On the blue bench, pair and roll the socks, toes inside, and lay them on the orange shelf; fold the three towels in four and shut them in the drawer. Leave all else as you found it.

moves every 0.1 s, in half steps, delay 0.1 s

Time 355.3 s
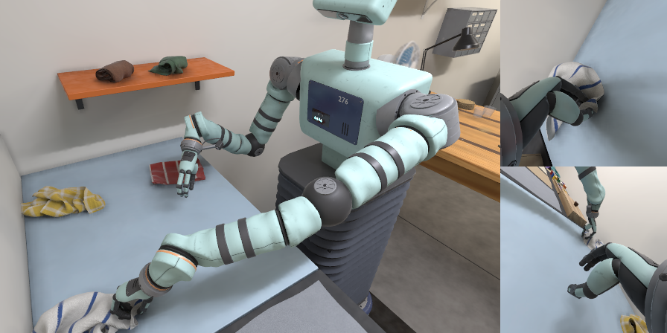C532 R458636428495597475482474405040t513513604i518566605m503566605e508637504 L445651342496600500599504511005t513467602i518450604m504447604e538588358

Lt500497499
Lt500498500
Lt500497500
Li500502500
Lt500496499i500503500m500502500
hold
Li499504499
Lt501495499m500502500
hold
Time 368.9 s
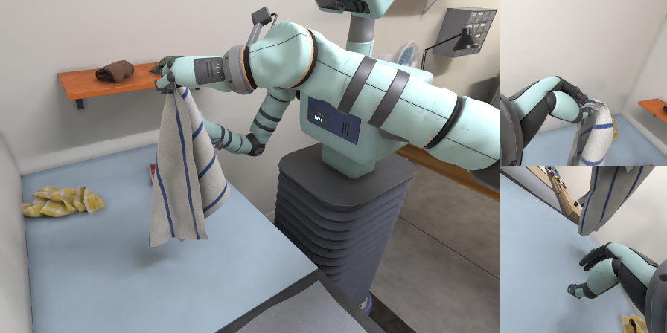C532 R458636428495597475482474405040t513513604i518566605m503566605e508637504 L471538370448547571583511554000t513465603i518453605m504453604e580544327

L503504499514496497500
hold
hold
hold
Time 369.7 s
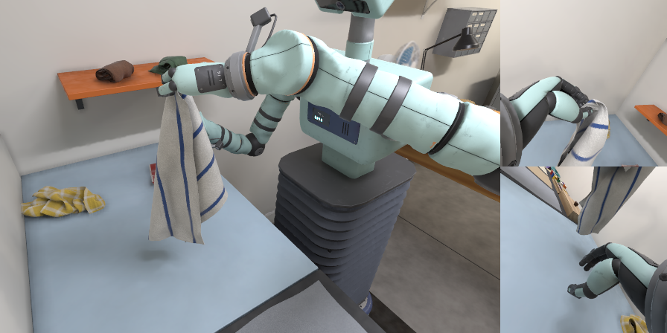C532 R458636428495597475482474405040t513513604i518566605m503566605e508637504 L471539369447542574582505557000t513465603i518453605m504453604e581544327

hold
hold
hold
hold
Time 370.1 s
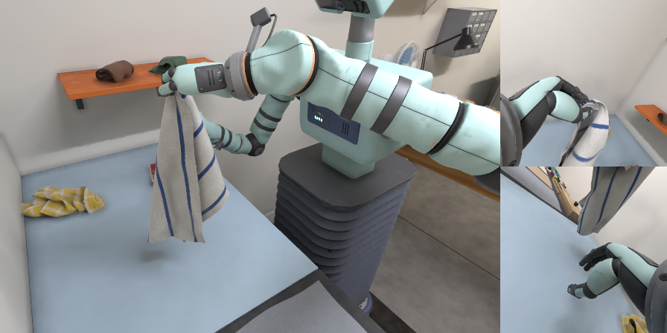C532 R458636428495597475482474405040t513513604i518566605m503566605e508637504 L471539369447542574582505557000t513465603i518453605m504453604e581544327

hold
hold
hold
hold
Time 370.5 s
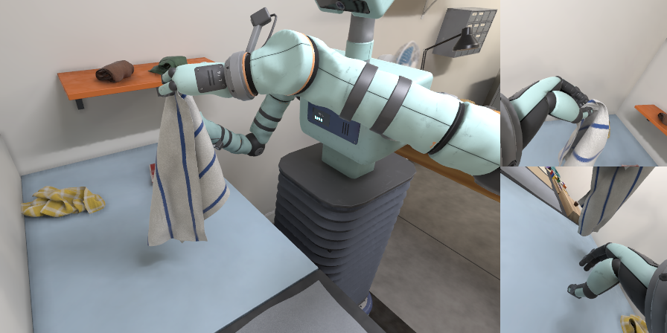C532 R458636428495597475482474405040t513513604i518566605m503566605e508637504 L471539369447542574582505557000t513465603i518453605m504453604e581544327

hold
hold
hold
hold
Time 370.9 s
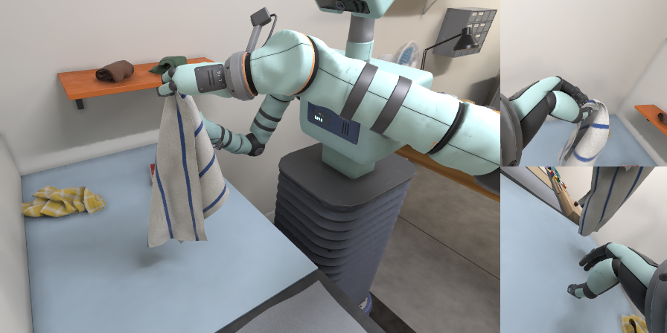C532 R458636428495597475482474405040t513513604i518566605m503566605e508637504 L471539369447542574582505557000t513465603i518453605m504453604e581544327

hold
hold
hold
hold
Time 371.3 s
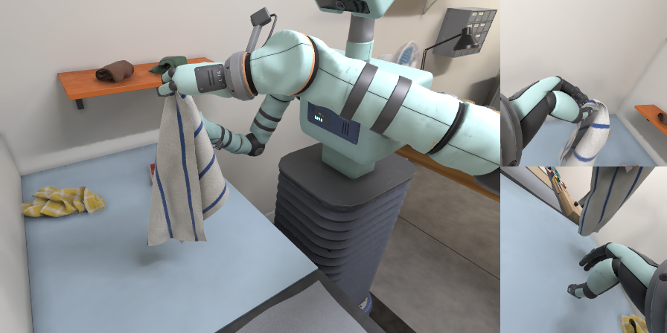C532 R458636428495597475482474405040t513513604i518566605m503566605e508637504 L471539369447542574582505557000t513465603i518453605m504453604e581544327

hold
hold
hold
hold
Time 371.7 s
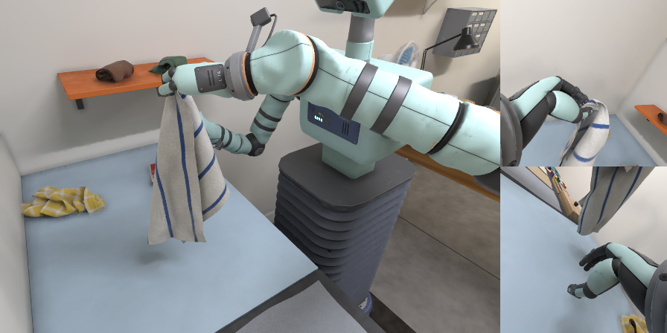C532 R458636428495597475482474405040t513513604i518566605m503566605e508637504 L471539369447542574582505557000t513465603i518453605m504453604e581544327

hold
hold
hold
hold
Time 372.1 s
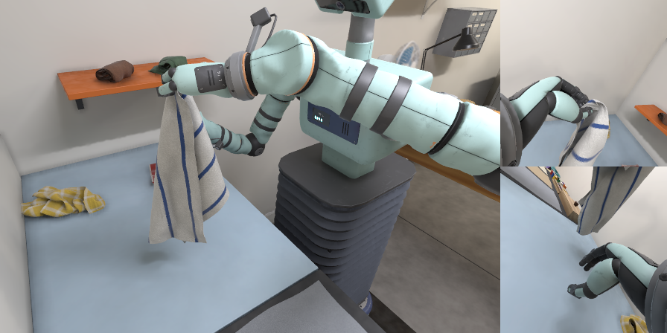C532 R458636428495597475482474405040t513513604i518566605m503566605e508637504 L471539369447542574582505557000t513465603i518453605m504453604e581544327

hold
hold
L498498506491494496500
L492496512481488492500e483464515
L489496516478486492500e481462516
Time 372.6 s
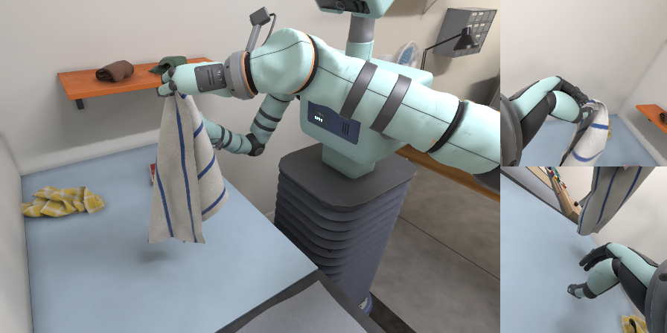C532 R458636428495597475482474405040t513513604i518566605m503566605e508637504 L470539370445546570580506559000t513465603i518453605m504453604e579540328

L487496515478486492500
L488496514480486491500
L489496512480486491500
L489496512478486492500
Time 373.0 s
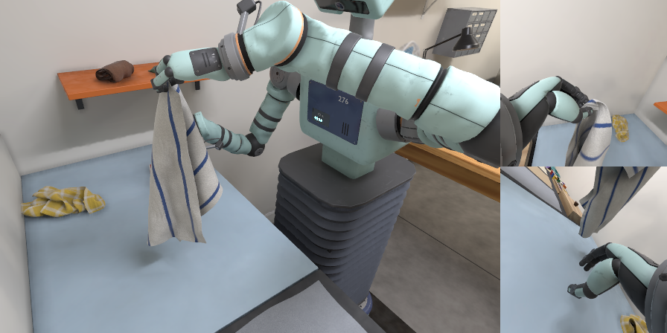C532 R458636428495597475482474405040t513513604i518566605m503566605e508637504 L467538372442560555574511566000t513465603i518453605m504453604e574534332

L489494512478486492500
L488496514480486491500
L488498514480486491500
L488496514478486492500
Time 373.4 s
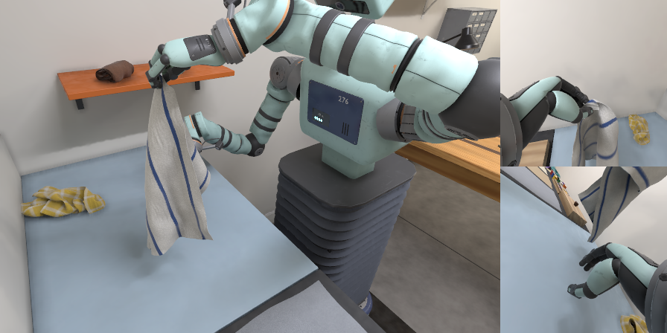C532 R458636428495597475482474405040t513513604i518566605m503566605e508637504 L464537374442572538568517571000t513465603i518453605m504453604e567527338

L488496514478486492500
L490498515480486491500
L490498515480486491500
L488498514478486492500
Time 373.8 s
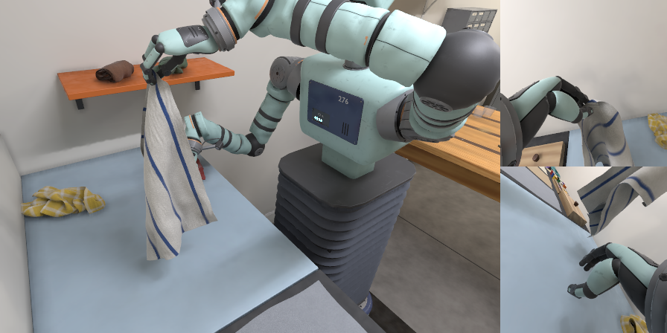C532 R458636428495597475482474405040t513513604i518566605m503566605e508637504 L461537376444580520562524575000t513465603i518453605m504453604e561521345

L487498513478486492500
L488496514478486492500
L488496514478486492500
L488498514480486491500
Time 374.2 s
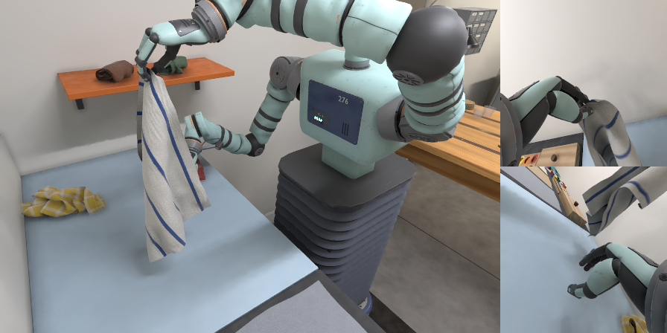C532 R458636428495597475482474405040t513513604i518566605m503566605e508637504 L458536378448585500555533576000t513465603i518453605m504453604e554516355

L488498514480486491500
L488498514478486492500
L489498512478486492500
L488498511478486492500
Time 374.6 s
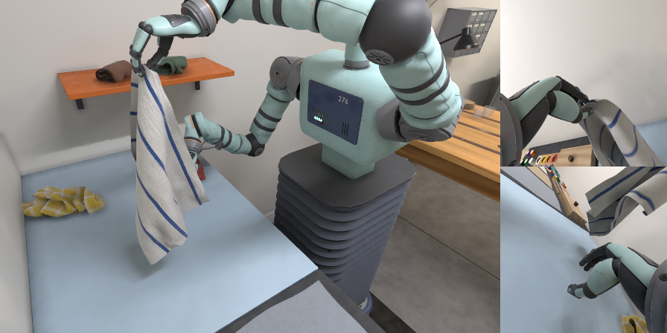C532 R458636428495597475482474405040t513513604i518566605m503566605e508637504 L455536380455587481550542576000t513465603i518453605m504453604e547514366

L487500513478486492500
L488500514480486494500
L488498514480486494500
L487500513480486491500
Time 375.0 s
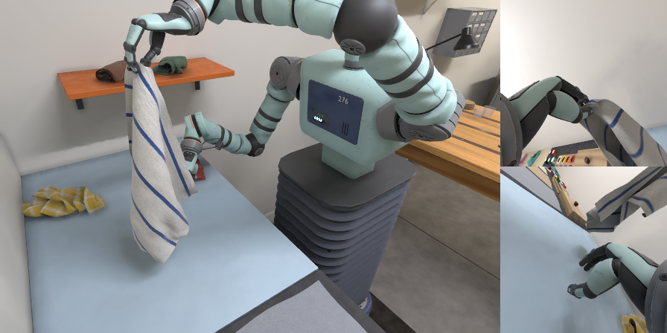C532 R458636428495597475482474405040t513513604i518566605m503566605e508637504 L451535383463585463544551574000t513465603i518453605m504453604e541514378

L488500511481488492500
L495500507488492496500
hold
hold
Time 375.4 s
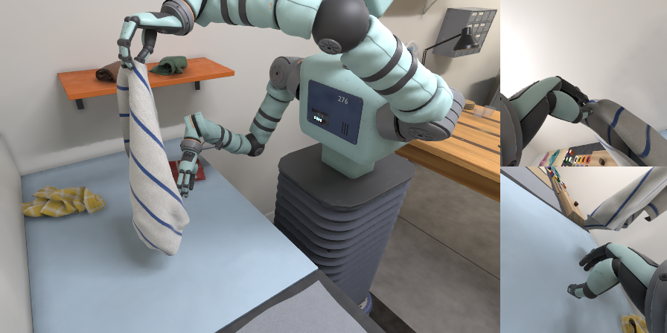C532 R458636428495597475482474405040t513513604i518566605m503566605e508637504 L449535384471582451541557571000t513465603i518453605m504453604e537516385

hold
hold
hold
hold
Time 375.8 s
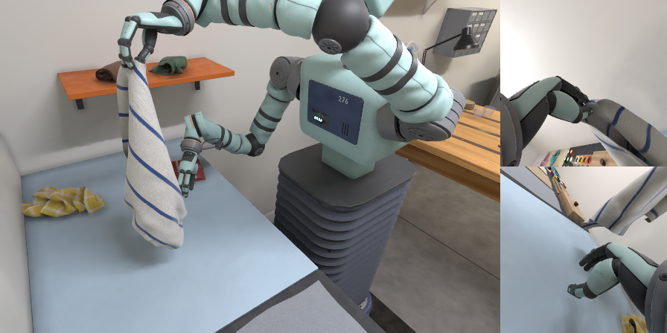C532 R458636428495597475482474405040t513513604i518566605m503566605e508637504 L449535384471582451541557571000t513465603i518453605m504453604e537516385

hold
L504500498
hold
hold
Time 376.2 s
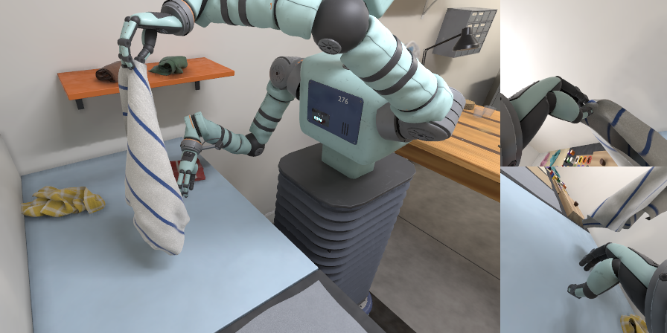C532 R458636428495597475482474405040t513513604i518566605m503566605e508637504 L449535384471582451541557571000t513465603i518453605m504453604e537516385

hold
hold
hold
hold
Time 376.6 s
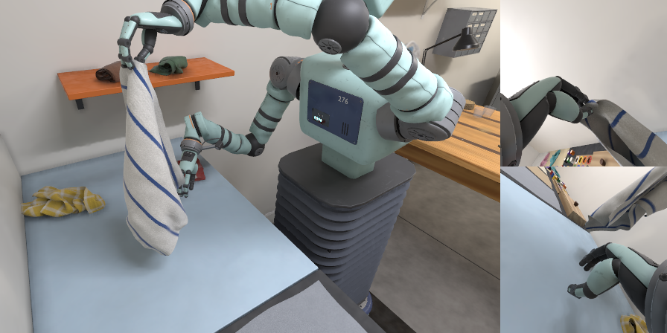C532 R458636428495597475482474405040t513513604i518566605m503566605e508637504 L449535384471582451541557571000t513465603i518453605m504453604e537516385

hold
hold
hold
hold
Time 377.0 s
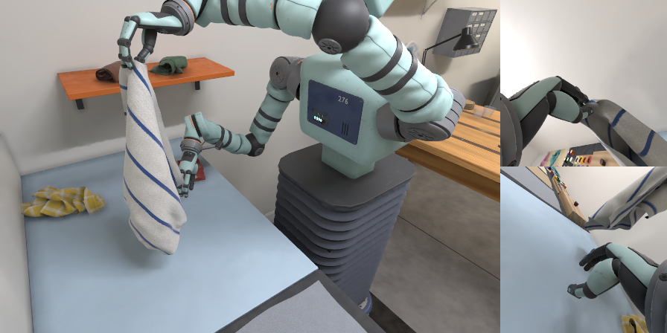C532 R458636428495597475482474405040t513513604i518566605m503566605e508637504 L449535384471582451541557571000t513465603i518453605m504453604e537516385

hold
hold
hold
hold
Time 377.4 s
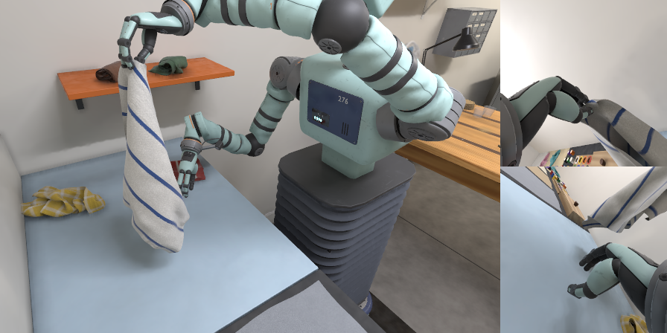C532 R458636428495597475482474405040t513513604i518566605m503566605e508637504 L449535384471582451541557571000t513465603i518453605m504453604e537516385

hold
R498492499494508488500m500501500
R495482497488516479500t500499500i500501500
R492478497485520475500
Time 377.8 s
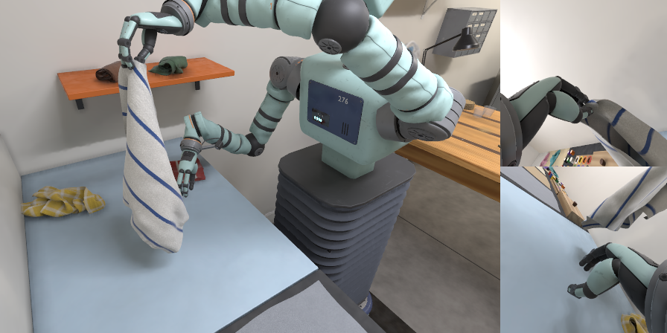C532 R458634428500596471477472407040t513513604i518566605m503566605e507637504 L449535384471582451541557571000t513465603i518453605m504453604e537516385

R492478497485520475500m500501500
R494480498484520477500t500499500e502502487
R494480498484520477500t500499500i500501500e505504486
R495478497485520475500e502502487
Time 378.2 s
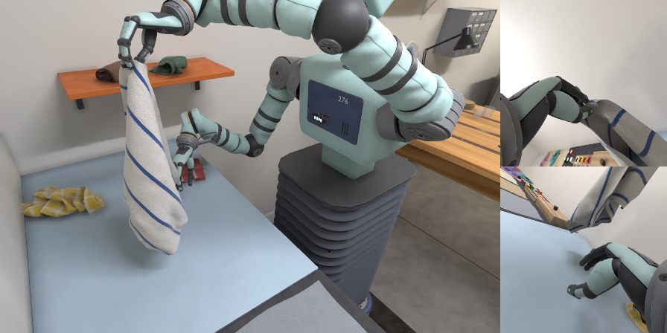C532 R456629427512591460457468416042t513512604i518567605m503567605e508638502 L449535384471582451541557571000t513465603i518453605m504453604e537516385

R495478497485520475500t500499500i500501500m500501500
R494480498484518477500i500501500
R494478498484520477500t500498500i500501500m500502500
R495480497485520475500i500501500e499498502
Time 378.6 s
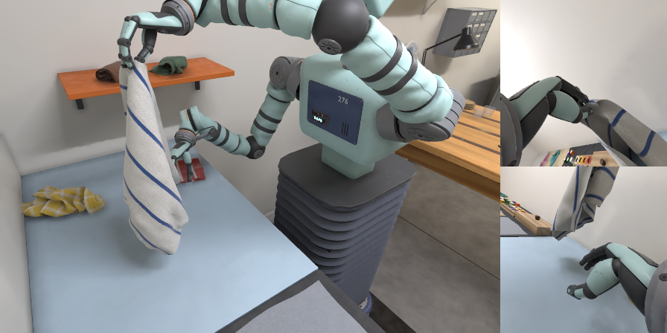C532 R455624426522582447439469427044t513511604i518568605m503568605e508638500 L449535384471582451541557571000t513465603i518453605m504453604e537516385

R495480497485520475500i500501500e494496513
R494480498485520475500i500501500
R494480498486518478500t500499500i500501500
R495480497486520478500i500501500e501500503
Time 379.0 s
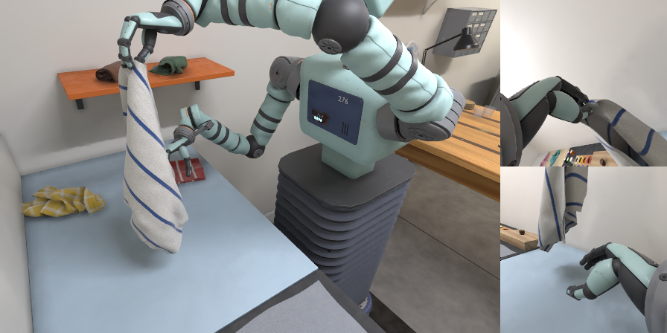C532 R453619425527570434423475441046t513510604i518569605m503569605e508638500 L449535384471582451541557571000t513465603i518453605m504453604e537516385

R497480498485520475500t500499500i500501500m500501500e496498512
R497480498485520475500i500501500e501500503
R497480498484520477500t500499500i500501500m500502500
R497480498484520477500i500501500e503502495
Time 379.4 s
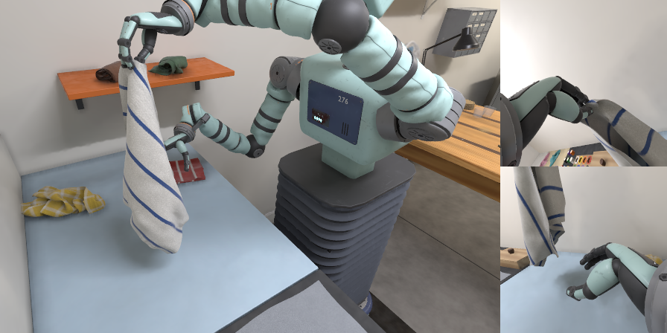C532 R452614424528557423411485456048t512509604i518570605m503570605e509638501 L449535384471582451541557571000t513465603i518453605m504453604e537516385

R496482495484520477500e497500508
R500488490482518483500e507502507
R503492485482518490500e519504501
R504494483481518492500e525508495
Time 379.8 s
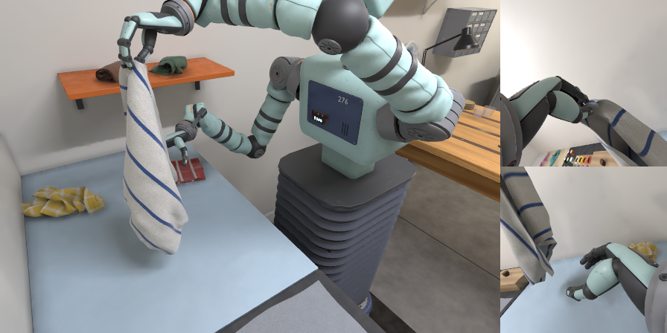C532 R450610422524543413404494471049t512509604i518570605m503571605e511638502 L449535384471582451541557571000t513465603i518453605m504453604e537516385

R507496483481518492500e527508492
R508498481481518492500e527508489 L503502499
R505496482480518494500e526508487
R505496482480518494500e529508483
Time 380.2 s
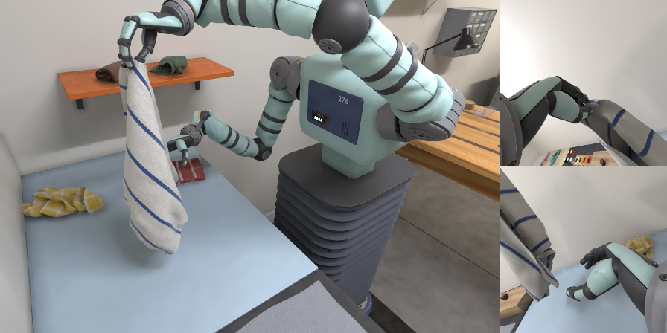C532 R451608418513528405401497485049t512509604i518570605m503571605e517640500 L449535384471582451541557571000t513465603i518453605m504453604e537516385

R505496482483518493500e528506480
R505498489489510495500
hold
hold
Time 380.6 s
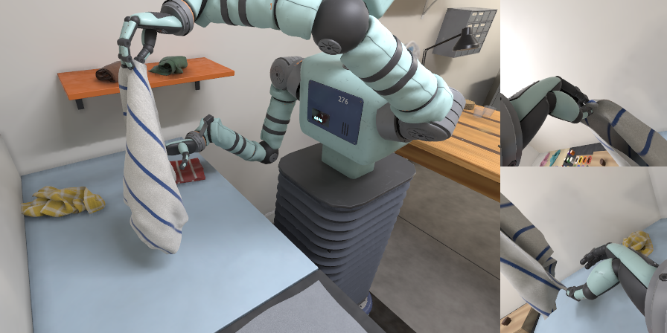C532 R451607415505517402400500495049t512509604i518570605m503571605e521641497 L449535384471582451541557571000t513465603i518453605m504453604e537516385

hold
hold
hold
hold
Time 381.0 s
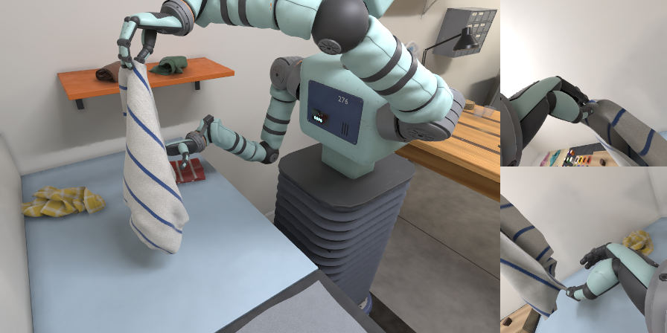C532 R451607415505517402400500495049t512509604i518570605m503571605e521641497 L449535384471582451541557571000t513465603i518453605m504453604e537516385

hold
R515504496500514500500e530504482
R530506492500526500500e563506465
R537502489500528500500e574502459
R535502488500528500500e569498460
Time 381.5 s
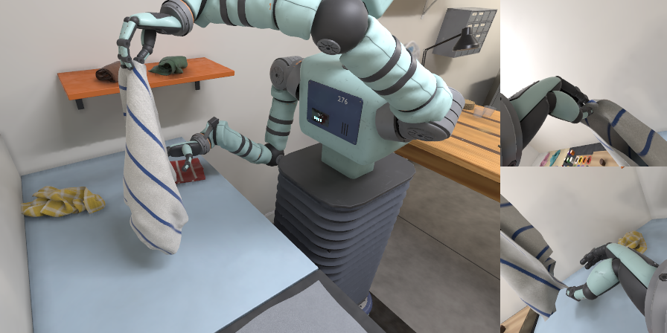C532 R455607413490517402401501511049t512509604i518570605m503571605e532642492 L449535384471582451541557571000t513465603i518453605m504453604e537516385

R518504481500518500500e531498475
R501506474e490500490
R496508471e472500498
R496508471e470500498
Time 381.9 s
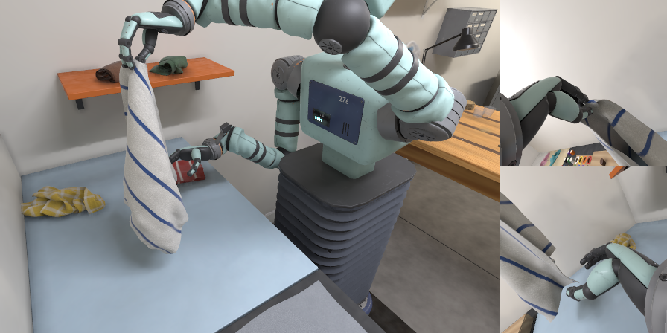C532 R457608409482517403402501519049t512509604i518570605m503571605e534642488 L449535384471582451541557571000t513465603i518453605m504453604e537516385

R496506471e470498498
R496504473e471498497
R501504484e482498498
Re493500500
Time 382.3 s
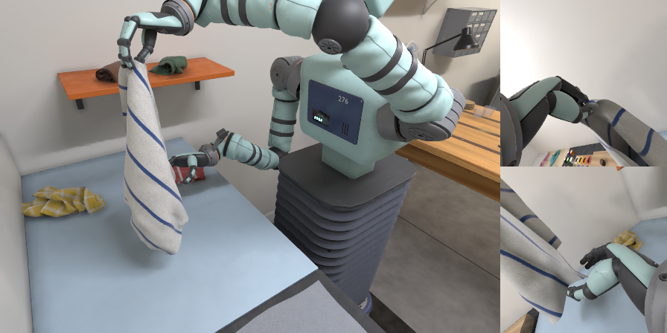C532 R456609403482517403402501518049t512509604i518570605m503571605e529641488 L449535384471582451541557571000t513465603i518453605m504453604e537516385

hold
R502500501t500503500i500497500m500497500
Rt500504500m501499500
Rt501509500i500495500m501498500
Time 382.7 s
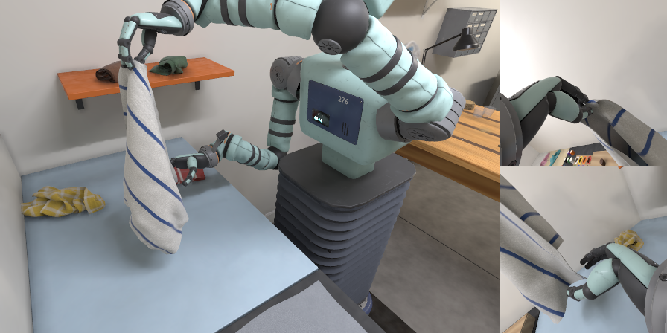C532 R456609402482517403402501518047t512510604i518569605m503570605e528641488 L449535384471582451541557571000t513465603i518453605m504453604e537516385

Rt500501500i500499500
Rt500501500i500498500m500497500
Rt500501500m500499500
Rt500506500i500496500m500499500
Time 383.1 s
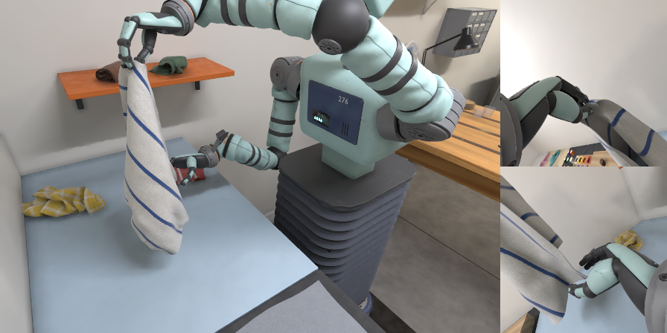C532 R456609402482517403402501518041t513514604i518566605m504568605e528641488 L449535384471582451541557571000t513465603i518453605m504453604e537516385

Rt500499500i500500501
Rt500503500i500497500m500498500
Rt500501500
Ri500497499m500495500
Ri500498500m500495500
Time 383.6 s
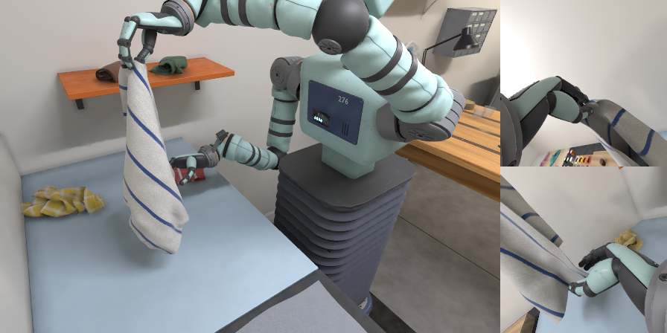C532 R456609402482517403402501518034t513517604i518562605m504565605e528641488 L449535384471582451541557571000t513465603i518453605m504453604e537516385

Rt500502500i500498500m500499500
Rt500507499i500495500m500499500
Rt500501500i500499500
Rt500504499i500497499m500497499
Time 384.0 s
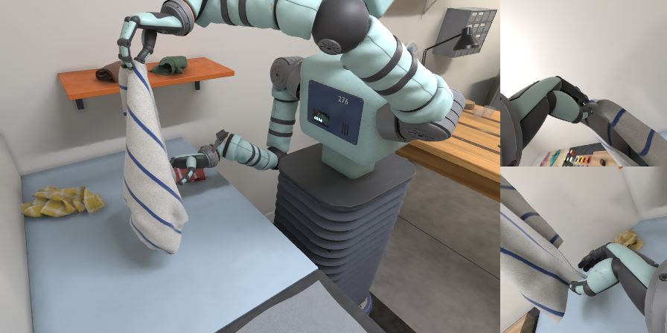C532 R456609402482517403402501518028t513521604i518559605m504563605e528641488 L449535384471582451541557571000t513465603i518453605m504453604e537516385

Rt500500501i500499500m500496500
Rt500502500i500498500m500499500
Rt500499501i500500501m500499501
Rt500502500i500499500
Rt500506499i500497500m500497500
Rt500502500m500495500
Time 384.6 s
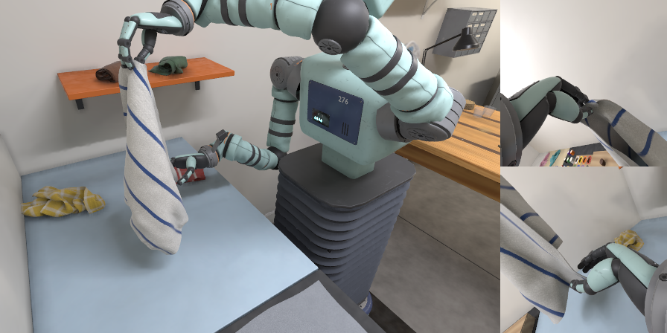C532 R456609402482517403402501518023t513523604i518557605m504559606e528641488 L449535384471582451541557571000t513465603i518453605m504453604e537516385

Rt500502500i500498500m500498500
Rt500506499i500496499m500498499
Rt500502500i500497500m500496500
Ri500499500m500498500
